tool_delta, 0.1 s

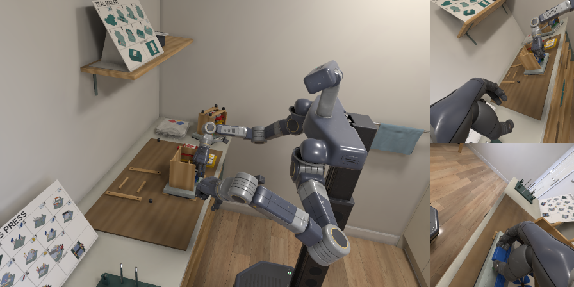R 19 917 1339, -3 100 -3, -20 -4 -98, 24, tips 14 27 124, 23 66 125, 6 66 125, -10 43 56, -22 42 51. L 42 668 814, -15 97 21, 55 26 -79, 38, tips 16 -20 125, 24 -73 125, 6 -73 125, -10 -40 66, -21 -39 59. Base. Camera 1024, 5 48 88, 100 -9 0

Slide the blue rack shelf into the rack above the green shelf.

R500500500500500500485t502520494i499490497m500491497r500500500l501500500 L500500500500500500501t500500500m500500500r500500500l500500500 B500500500
